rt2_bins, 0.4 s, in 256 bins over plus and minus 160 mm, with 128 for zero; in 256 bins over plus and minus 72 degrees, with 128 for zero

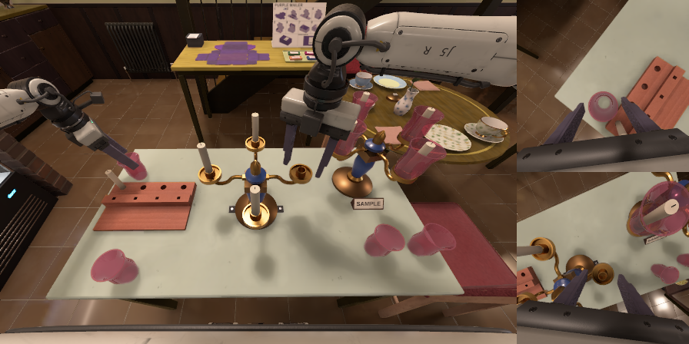R 450 -108 218, 0 1 -100, -49 -87 -1, 71. L 592 445 98, 18 -18 -97, -70 -71 0, 87. Base. Head 0 50. Camera 147 0 552, 64 0 -77, 0 -100 0

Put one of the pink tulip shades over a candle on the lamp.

0 128 128 129 128 128 128 114 128 128 120 128 128 128 127 128 128 128 128 128
